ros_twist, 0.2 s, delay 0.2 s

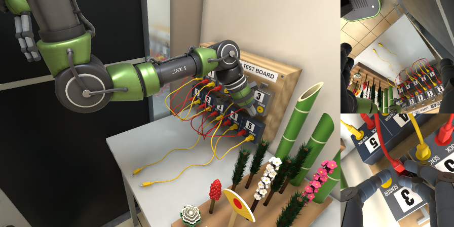R 263 -706 1026, 47 -58 -67, 87 17 46, 14, tips 0 -18 145, 12 18 146, -12 8 142. L 307 -91 1224, 8 -21 -97, 96 -26 14, 126, tips 0 75 145, 12 -74 147, -12 -74 147. Base. Camera -281 -404 1370, 83 -4 -56, -5 -100 0

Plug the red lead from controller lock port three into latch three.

right_twist: {linear: {x: -0.001, y: 0.002, z: 0.001}, angular: {x: 0.00, y: 0.00, z: 0.00}}
right_gripper: {position: 0.032}
right_thumb: {thumb_x: 0.000, thumb_y: 0.000, thumb_z: 0.000}
right_index: {index_x: 0.000, index_y: 0.000, index_z: 0.000}
right_middle: {middle_x: 0.000, middle_y: 0.022, middle_z: -0.001}
left_twist: {linear: {x: 0.000, y: 0.002, z: 0.000}, angular: {x: 0.00, y: 0.00, z: 0.00}}
left_gripper: {position: 0.126}
left_thumb: {thumb_x: 0.000, thumb_y: 0.000, thumb_z: 0.000}
left_index: {index_x: 0.000, index_y: 0.000, index_z: 0.000}
left_middle: {middle_x: 0.000, middle_y: 0.000, middle_z: 0.000}
cmd_vel: {linear: {x: 0.000, y: 0.000}, angular: {z: 0.00}}
